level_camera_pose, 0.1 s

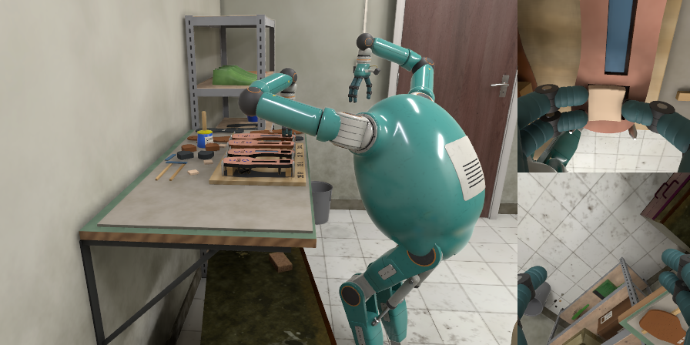R 451 272 1802, 0 100 0, -72 0 -69, 106, tips 0 -63 146, 12 61 147, -12 61 147. L 112 396 1602, 0 100 0, 9 0 100, 27, tips 0 24 130, 12 -21 131, -12 -21 131. Base. Camera 466, 0 33 95, 100 1 0
R613568701500600500428500431106t500500500i500500500m500500500 L528599650500600500509500600027t500500500i500500500m500500500 B500500500

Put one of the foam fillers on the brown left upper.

R613568701500600500428500431091t500506500i500489500m500489500 L528596650500600500509500600034t500503500i500496500m500496500
